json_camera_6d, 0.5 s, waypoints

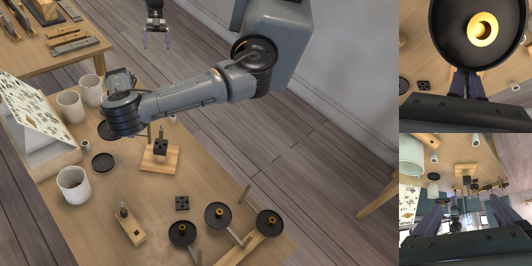R -200 -408 1326, 3 100 1, 98 -3 18, 94. L -279 1 1158, -10 62 78, 7 -78 63, 11. Base. Camera 1145, 12 -62 -77
{"right": {"position": [-0.200, -0.408, 1.326], "rotation": [-0.180, 0.000, 0.984, 0.983, -0.035, 0.180], "gripper": 0.094}, "left": {"position": [-0.279, 0.001, 1.158], "rotation": [-0.992, -0.116, -0.040, 0.066, -0.775, 0.628], "gripper": 0.011}, "base": [0.000, 0.000, 0.000]}

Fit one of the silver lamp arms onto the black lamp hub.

{"right": {"position": [-0.200, -0.407, 1.326], "rotation": [-0.180, 0.001, 0.984, 0.983, -0.034, 0.180], "gripper": 0.094}, "left": {"position": [-0.255, -0.009, 1.193], "rotation": [-0.988, -0.152, -0.039, 0.094, -0.770, 0.631], "gripper": 0.000}, "base": [0.000, 0.000, 0.000]}
